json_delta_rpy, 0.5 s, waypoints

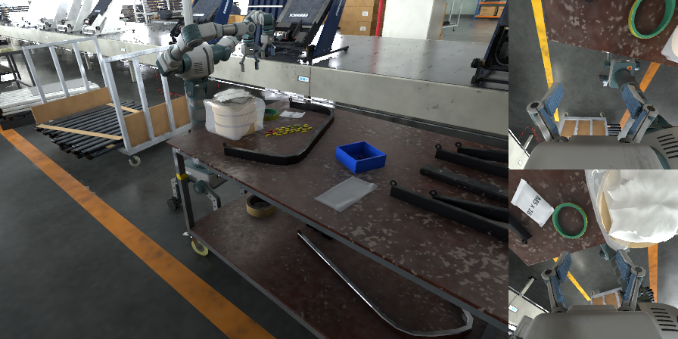R 440 31 1107, 0 0 -100, -42 -91 0, 76. L 349 335 1116, 0 0 -100, 0 -100 0, 96. Base. Camera 1643 -1455 1522, -55 68 -49, 79 61 -5

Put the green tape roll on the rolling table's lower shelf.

{"right": {"position": {"x": -17.6, "y": 68.0, "z": -40.0}, "rotation": {"roll": 0.1, "pitch": -0.2, "yaw": -34.9}, "grip": 0.66}, "left": {"rotation": {"roll": 0.0, "pitch": -0.1, "yaw": 0.0}}}
